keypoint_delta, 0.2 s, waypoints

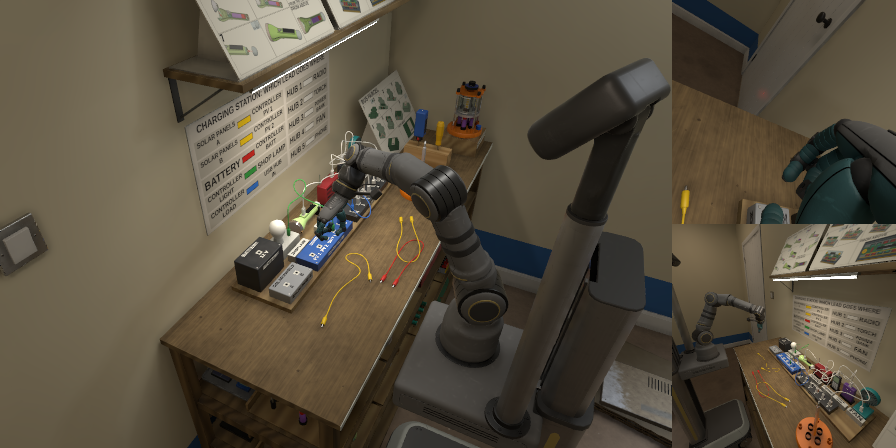R -11 754 951, 5 100 -7, -83 0 -55, 12, tips 14 22 91, 14 57 92, 5 37 63. Base. Camera 1002, 0 60 80, 100 0 0

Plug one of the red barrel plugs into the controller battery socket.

R523515528515495474503495477t500499500i500500500m500500500 B500500500
